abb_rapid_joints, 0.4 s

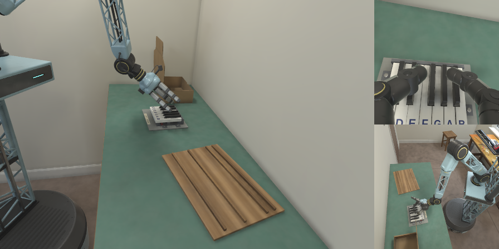R joints -30 45 17 123 32 -43 60, 629 456 120, 70 32 -64, 48 -87 10, 28, tips 0 -27 176, 30 125 157, 0 25 178, -30 125 157. Torso joints 579. Base. Camera 879 -593 555, -12 87 -47, 98 18 10
MoveAbsJ [-30.2,44.6,16.7,123.0,32.2,-42.9,60.3], vmax, fine, tool0;
g_MoveTo 28.2;
Set_thumb [0.0,-26.6,175.7];
Set_index [30.3,125.0,156.7];
Set_middle [0.0,24.9,177.9];
Set_ring [-30.3,124.6,156.8];
Set_torso [579.2];
Set_base [0.0,0.0,0.0];

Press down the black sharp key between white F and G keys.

MoveAbsJ [-29.5,37.6,17.8,129.5,33.7,-42.4,60.6], vmax, fine, tool0;
g_MoveTo 63.1;
Set_thumb [0.0,-45.5,175.7];
Set_index [30.3,125.1,157.0];
Set_middle [0.0,43.6,177.9];
Set_ring [-30.3,124.8,156.6];
